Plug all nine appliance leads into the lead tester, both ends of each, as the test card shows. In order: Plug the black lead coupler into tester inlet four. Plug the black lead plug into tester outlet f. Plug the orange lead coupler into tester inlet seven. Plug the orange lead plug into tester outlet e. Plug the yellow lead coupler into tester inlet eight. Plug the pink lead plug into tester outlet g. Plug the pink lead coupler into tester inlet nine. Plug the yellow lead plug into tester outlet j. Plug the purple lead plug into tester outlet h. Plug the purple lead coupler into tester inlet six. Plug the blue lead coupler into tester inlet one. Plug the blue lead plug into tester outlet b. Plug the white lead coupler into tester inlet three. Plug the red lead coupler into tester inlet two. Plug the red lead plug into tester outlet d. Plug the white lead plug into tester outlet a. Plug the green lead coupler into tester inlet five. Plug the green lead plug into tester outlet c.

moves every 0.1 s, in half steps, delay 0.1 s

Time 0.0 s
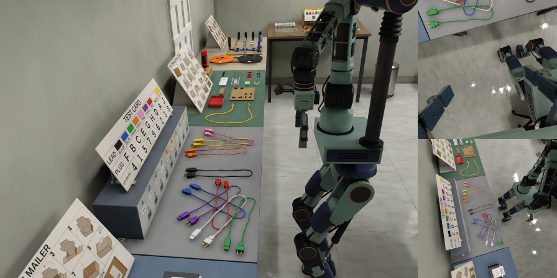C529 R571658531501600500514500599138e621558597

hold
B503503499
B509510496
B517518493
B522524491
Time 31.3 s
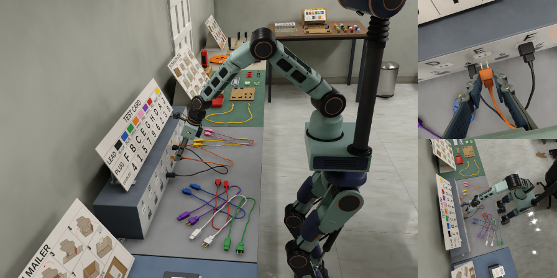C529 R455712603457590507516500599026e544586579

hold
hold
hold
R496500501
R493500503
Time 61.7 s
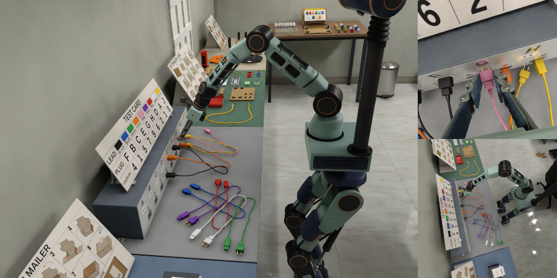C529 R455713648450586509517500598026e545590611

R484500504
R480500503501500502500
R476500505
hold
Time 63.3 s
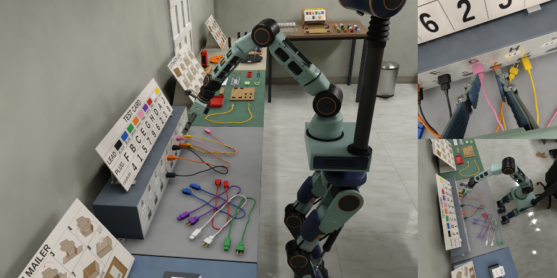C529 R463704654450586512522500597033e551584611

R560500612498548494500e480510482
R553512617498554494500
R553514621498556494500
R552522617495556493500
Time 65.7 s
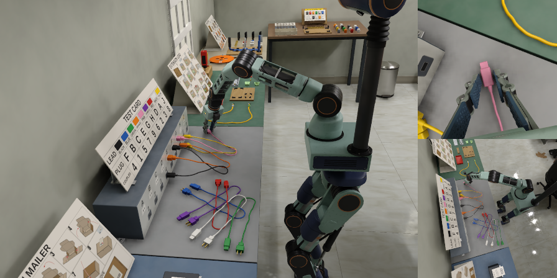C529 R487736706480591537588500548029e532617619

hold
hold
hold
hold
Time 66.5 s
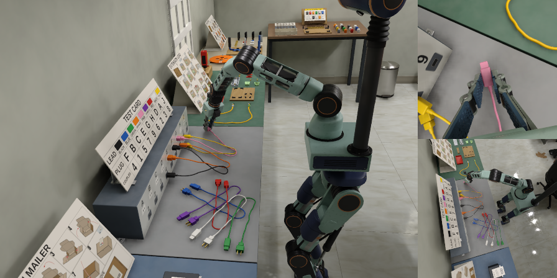C529 R487730704477591536584500555020e533612618

R473490497500430500500
R471490498498426501500
R470494499499426503500
R468498501499432503500
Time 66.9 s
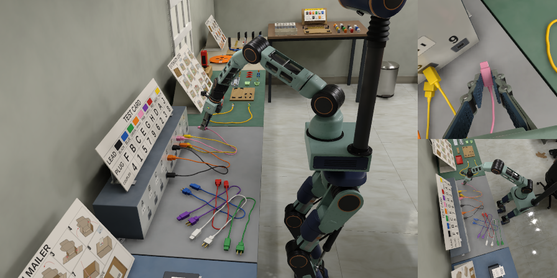C529 R481728703463591519544500590020e544607633

R460500501499456503500
R452504499499480503500
R460504501501492502500
R475500503
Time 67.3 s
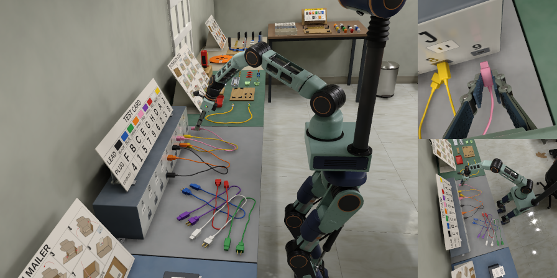C529 R471728702458590506517501599020e547614642

R490498502
hold
hold
hold
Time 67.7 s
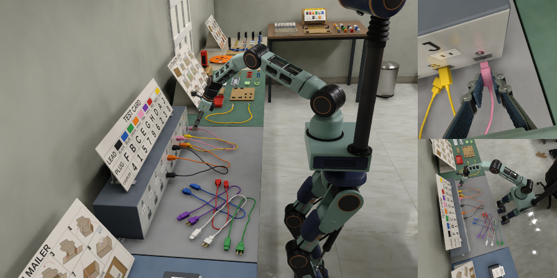C529 R469728703457590507516501599020e546616642

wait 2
R498500501499500498500
R494500500500502494500
R490502502
R487500501
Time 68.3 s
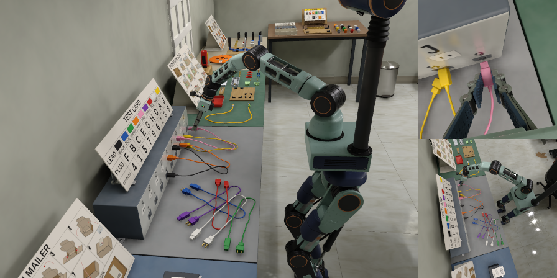C529 R468728703460591506517501599020e545618641

R491500504
R491500504
R488500502
R489500500
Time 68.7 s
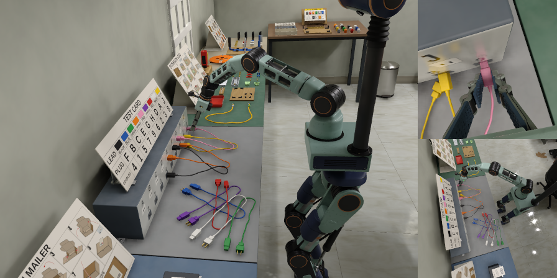C529 R466728703460591507517501598020e544620640

R488500502
R486500503
R484500504
R484500504
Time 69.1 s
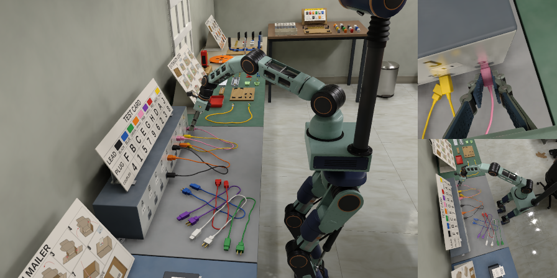C529 R465728704460592506517501599020e543622640

R480500503
R478500504
hold
R486500503
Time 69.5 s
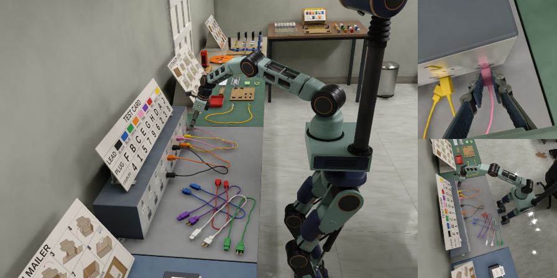C529 R464728704461592506517501599020e542624640

R496500501
R500500500501500502500
R500500500
hold
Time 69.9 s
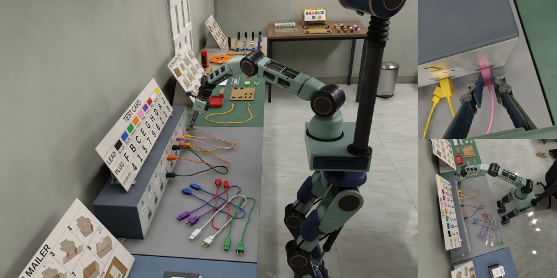C529 R463728704460591506517501599020e542623640

hold
R500500500500500500510
R500500500500500500507
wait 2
R502494499
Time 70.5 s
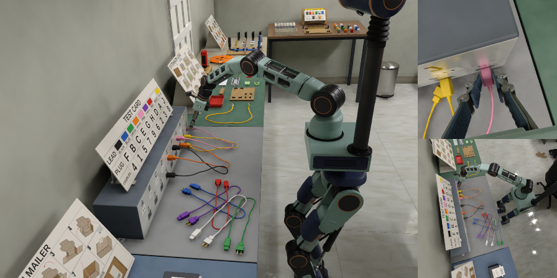C529 R463728704460591506517501599027e542623640

R516474496
R528452485499504498500e508440477
R537436458496514495500e504416449
R536436426491528488500
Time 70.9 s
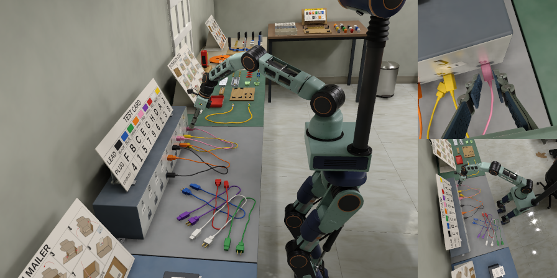C529 R467723702460592507518501598027e544616638

R524458396485544484500
R512490380481554479500
R497526387479554480500
R489548404479550484500
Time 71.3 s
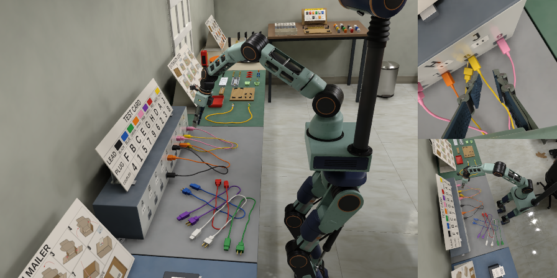C529 R472714682472596508547506588027e540601619

R488556440486532491500
R487548473494514496500
R492528490497506499500
hold
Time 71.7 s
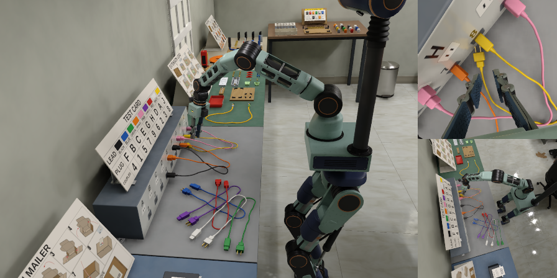C529 R470724668481598504568510572027e533607611

hold
hold
R495512498500504500486
R491524493500510500500
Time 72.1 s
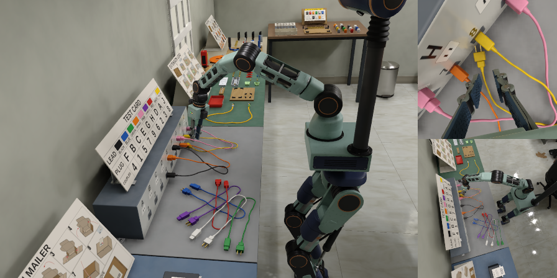C529 R470725667481598504569510572027e533607611

R491530493
R493530494
R495530491
R494526490
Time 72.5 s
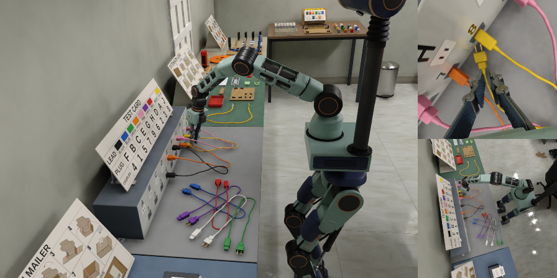C529 R468731666481598505572510568013e531612610

R492518490
R495514493
R499510496
R499506498
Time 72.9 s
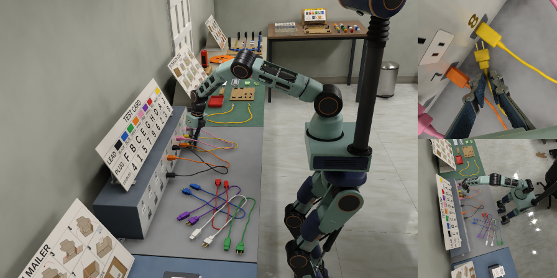C529 R467736664481598505572510568013e529614610

hold
hold
hold
R500500500500500500487
hold
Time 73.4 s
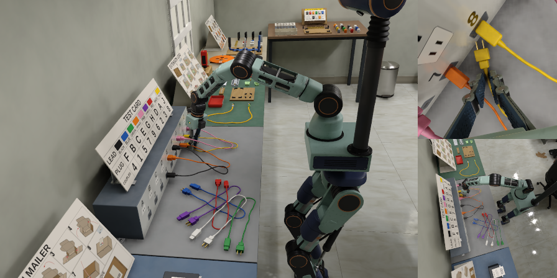C529 R467736664481598505572510568013e529615610

hold
hold
hold
hold
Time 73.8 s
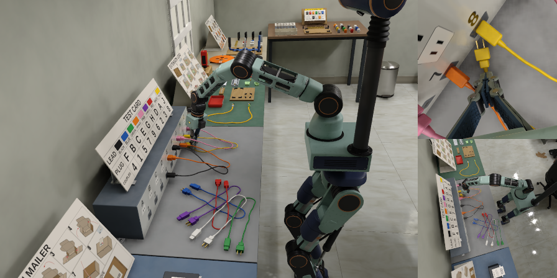C529 R467736664481598505572510568000e529615610

hold
hold
R499500503500500500513
R499500503499500498500
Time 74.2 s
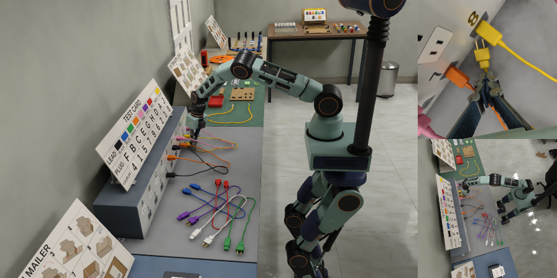C529 R467736664481598505572510568000e529615610

R498502501503500490500
R497504499507500484500
R499504496506500487500
R499504498
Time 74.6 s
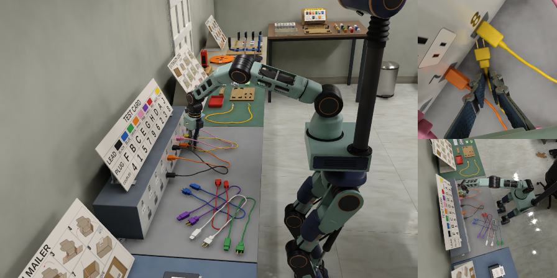C529 R466737664489599508572503569013e527618608

hold
hold
hold
R498502501500500500487
hold
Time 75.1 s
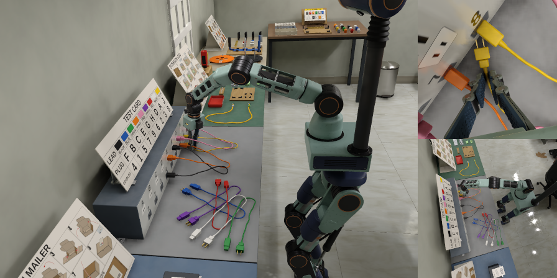C529 R466737664490599508573502569013e526619607

hold
R500500500
hold
hold
hold
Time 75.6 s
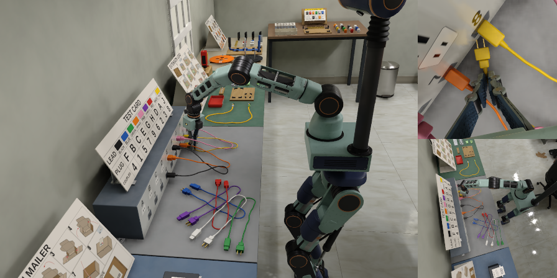C529 R466737664490599508573502569006e526620607

hold
R510498503500498500500
R519496505502490499500
R530496510502474499500e510478509
R537498512502456499500e516474524
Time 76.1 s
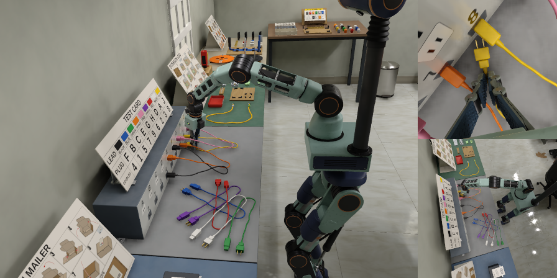C529 R469737665489599508568502573006e527618607

R539498513500446500500e524470534
R538500511499444498500e528472539
R532500505501454497500e522478530
R527502503502466499500e516482520
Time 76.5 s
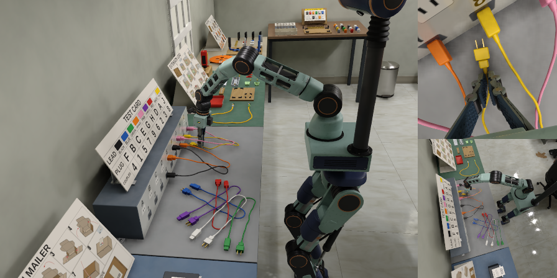C529 R477737667487599504535501594006e532612614

R519502499500482500500
R508502499
R504502499
hold
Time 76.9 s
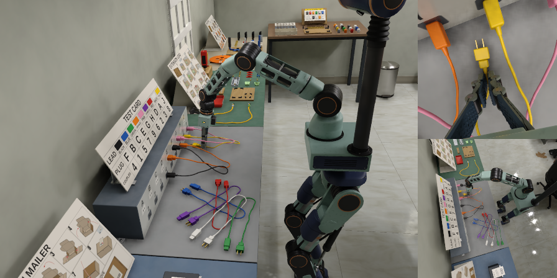C529 R481737667487599503524501597006e534609617

hold
R500500500500500500530
hold
hold
hold
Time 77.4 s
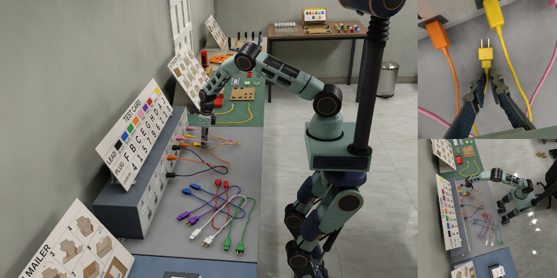C529 R481737667487599503524501597020e534609617

hold
hold
R500488500
R498468501501500502500
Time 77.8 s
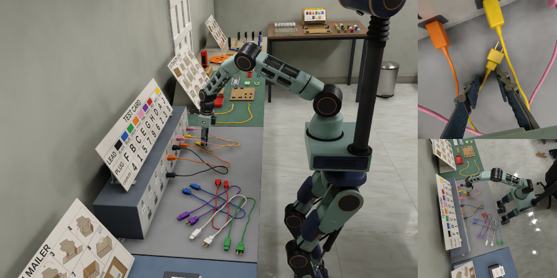C529 R481737667487599503524501597036e534609617

R488456502504498516500
R476456505509498539500
R475462507510500543500
R476464509509502529500
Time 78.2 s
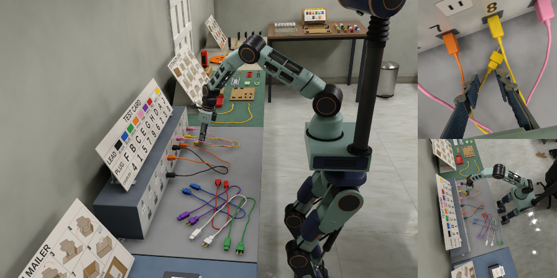C529 R478729667472596506523501597036e541599619

R477476507503500514500
R488490502
R498498501501500502500
R500500500
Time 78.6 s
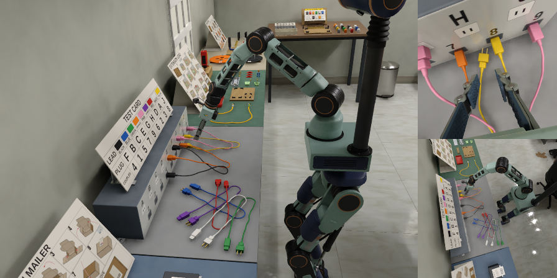C529 R474724669460591510524500597036e548595624

hold
hold
R485506499498512501497
R468510500498524501500
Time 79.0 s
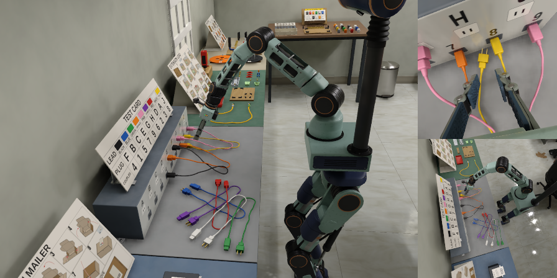C529 R474724669459591510524500597036e548595625

R461514500499524498500
R464516501499518498500
R472522504500510500500
R482528505
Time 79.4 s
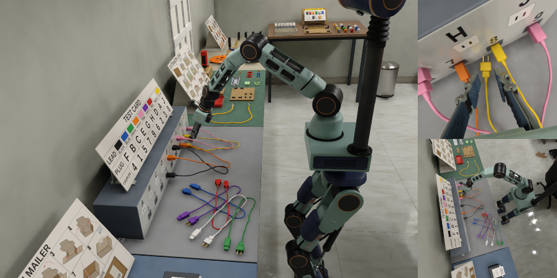C529 R466727669462591515539501592033e539600617

R489530504
R489526504
R490522506
R493520505
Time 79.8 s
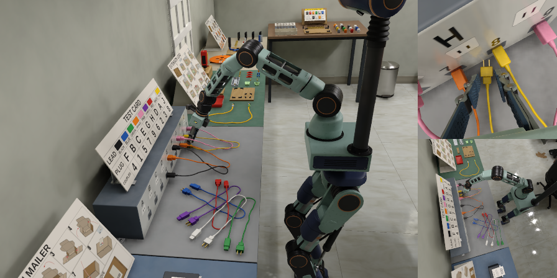C529 R463733670462591516540501592033e536606618

R494514502
R496508501
R498504501
hold
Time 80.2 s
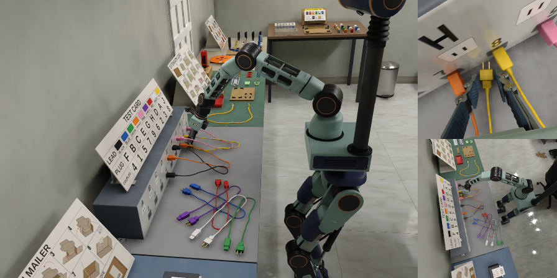C529 R462736671462591516540501592033e535609619

hold
R500500500500500500467
hold
hold
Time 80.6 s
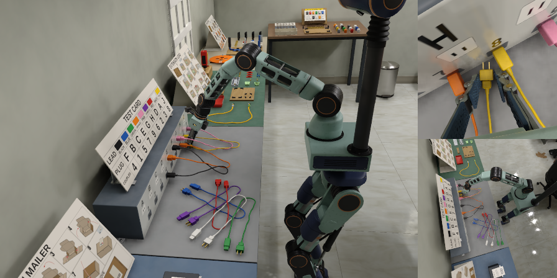C529 R462736671462591516540501592030e535610619

hold
hold
hold
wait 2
R511476496
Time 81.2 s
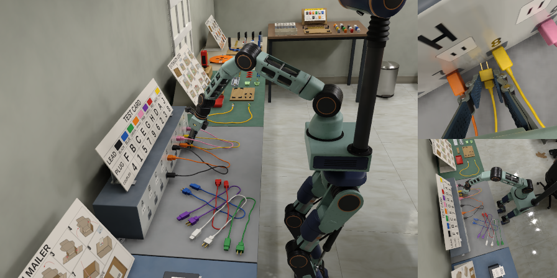C529 R462736671462591516540501591026e535610619

R525448493
R539430500500494500500
R543430511499488498500
R541438535499480498500e545458521
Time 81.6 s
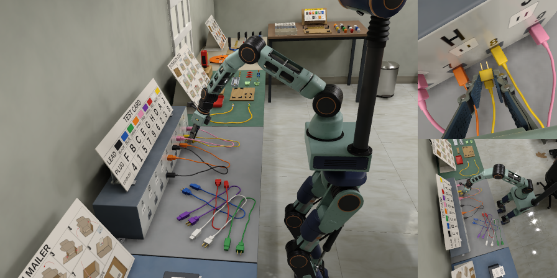C529 R466727670461591516539500592026e540600618

R539448558499476498500
R530458572499476498500
R518466575499478498500
R492482563500486500500
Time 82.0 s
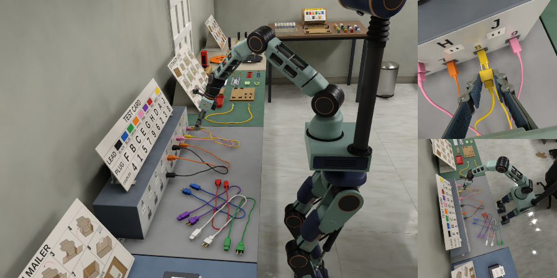C529 R474715681460591509523500597026e549594626

R470494546
R468502523
R475500507
R481498505
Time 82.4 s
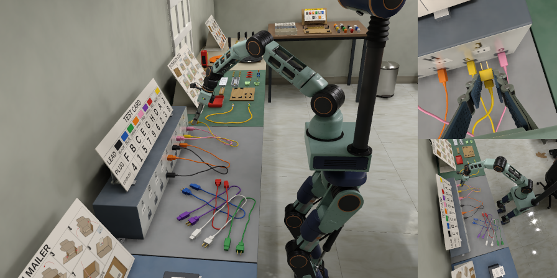C529 R470713691460591506517501599026e548601631

R484500504
R492500501
hold
hold
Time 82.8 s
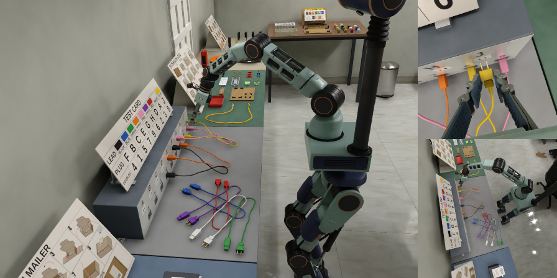C529 R467712692460591507517501598026e546603631

hold
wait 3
R496500501500498500500
R490500502
R490502502
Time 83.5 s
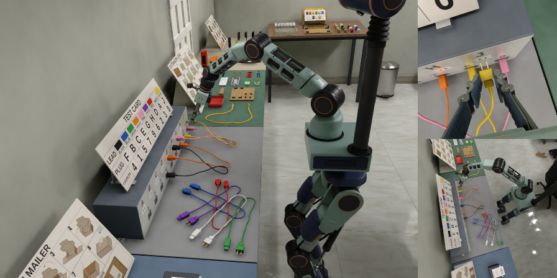C529 R467712692459591506517501599026e546603632

R490500502
R490500502
R490500502
R490500502
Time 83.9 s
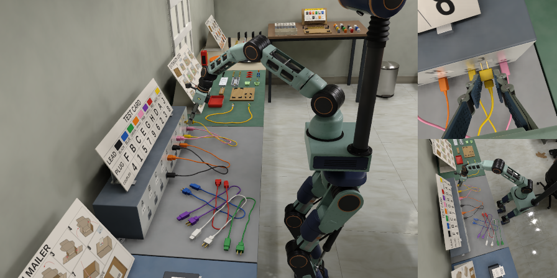C529 R464712692459591506516501599026e545605632

R486500503
R488500502
R486500503
R484500502
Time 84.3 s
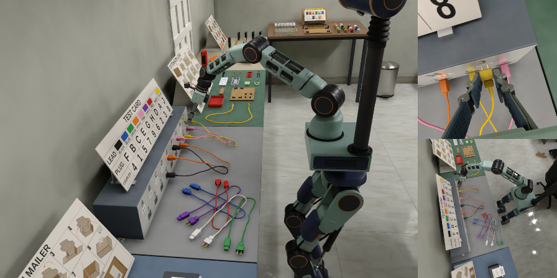C529 R463712693460591506516501599026e544607632

R486500503
R482500503
R480500503
R478502504
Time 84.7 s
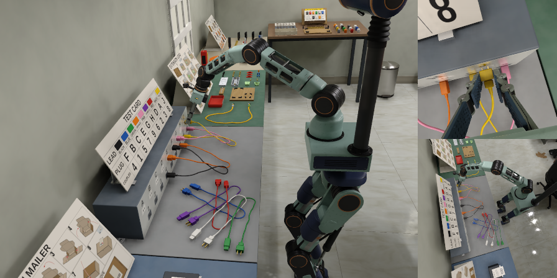C529 R462712693460592505516501599026e543608632

R474502506
R482500503
R490500502
R494500500
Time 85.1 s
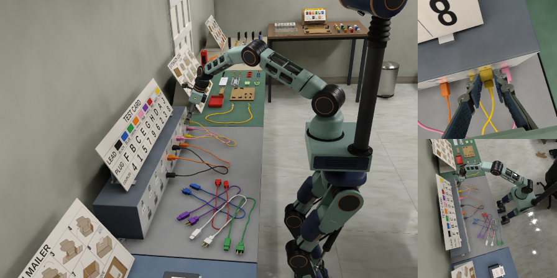C529 R461712693461592505516501599026e543609632

R496500501
R496500501
hold
hold
R500500500500500500500
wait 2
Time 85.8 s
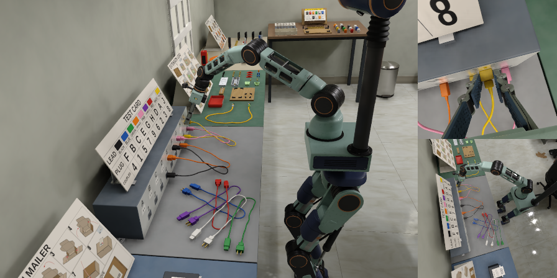C529 R461712693460592506516501599026e543608632

hold
R500500500500500500510
R498500501500500500507
R498500501501500502500
hold
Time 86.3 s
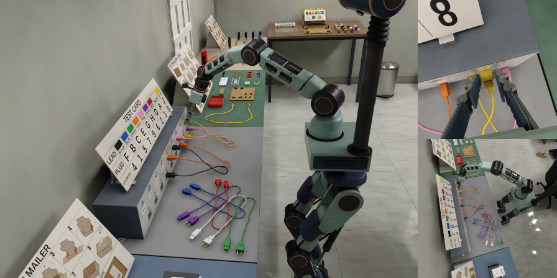C529 R460712693460591506516501599033e543609632

R506494498
R519474493
R533454474
R538446438500498500500
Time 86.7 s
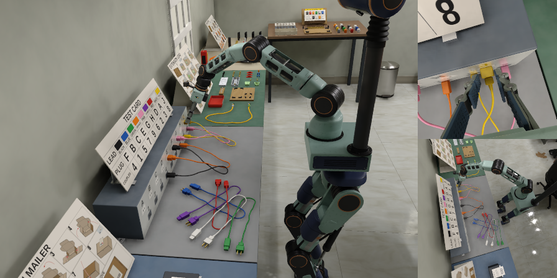C529 R463709692459591506517500599033e544605631

R533456402499494498500
R522474378499490498500
R511492372499486498500
R505502367497482499500
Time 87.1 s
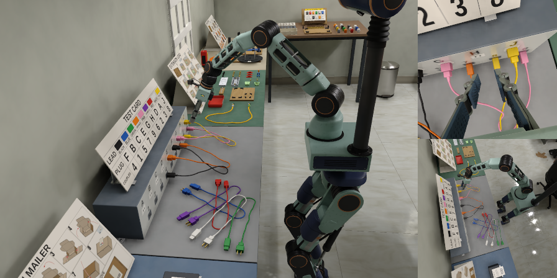C529 R470701670459591505511500599033e552588620

R502506366497480499500
R503506368499480498500
R503504368499480498500e509476451
R503504368499480498500e509478451
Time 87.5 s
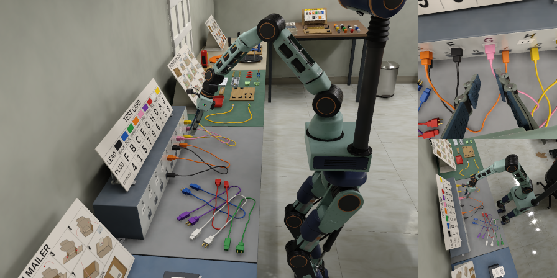C529 R470701644459591499499500600033e556580610

R503506368500480500500e509482456
R502504373500480500500e506486459
R504504370497480499500e504488460
R503504368497480499500e503492458
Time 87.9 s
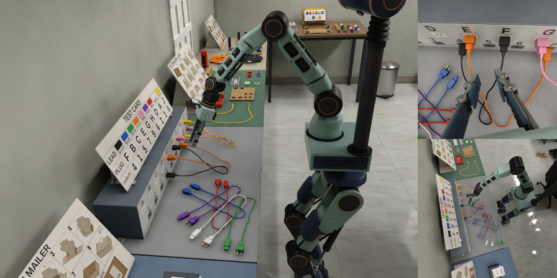C529 R471702612460591493482500598033e558575600

R502504373500480500500e501494457
R503506368500478500500e497496454
R504504370500480500500
R504504372500480500500
